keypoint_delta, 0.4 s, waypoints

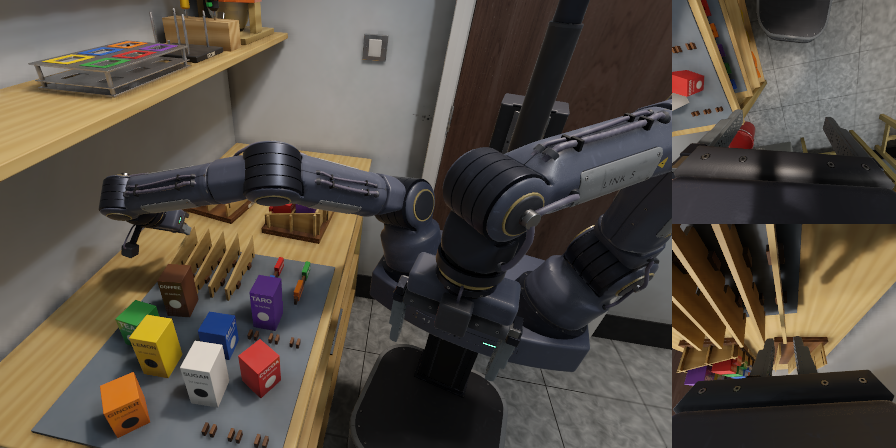R -358 546 745, 12 76 63, -98 0 19, 26. L 151 387 296, 0 100 0, 90 0 -44, 110. Base. Camera 655, 3 57 82, 100 -5 0

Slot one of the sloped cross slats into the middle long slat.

R500550500499501500499501501 L500500500 B500500500
